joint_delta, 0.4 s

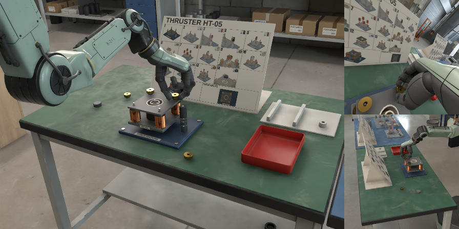R joints -22 8 90 -30 -77 57, 602 118 108, 1 1 -100, 84 -54 0, 16, tips 17 38 148, 31 73 149, 8 73 149, -13 49 78. Torso joints 824. Base. Camera -84 -589 565, 61 64 -47, 71 -71 -5

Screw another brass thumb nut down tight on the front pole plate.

R468564416438369731485t509538484i497482494m499482492r500500495 B500500500
